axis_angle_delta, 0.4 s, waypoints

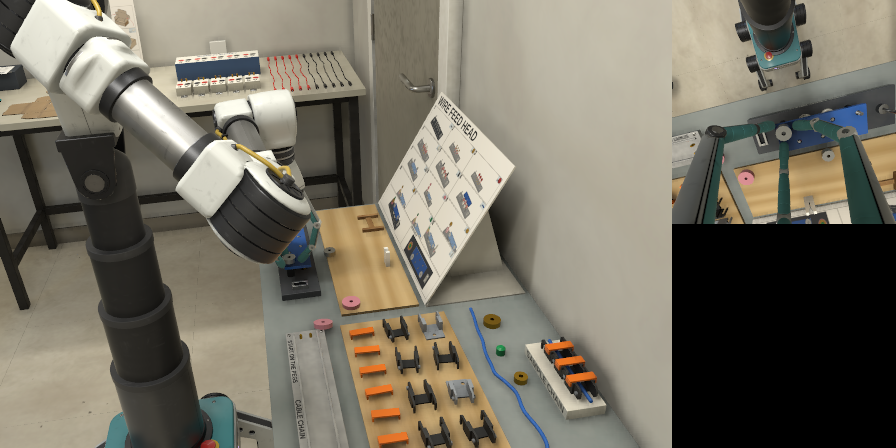R 314 -33 59, 1 0 -100, 70 71 1, 31, tips 0 -23 200, 19 10 200, -19 11 200. Camera 279 -1098 715, 11 87 -49, 99 -15 -5

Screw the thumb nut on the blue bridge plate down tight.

position: 0.1 0.0 0.0; rotation: -0.01 0.01 1.00 56.5; gripper: 3.1; thumb: 0.0 0.1 0.0; index: 0.0 0.1 0.0; middle: 0.0 0.1 0.0
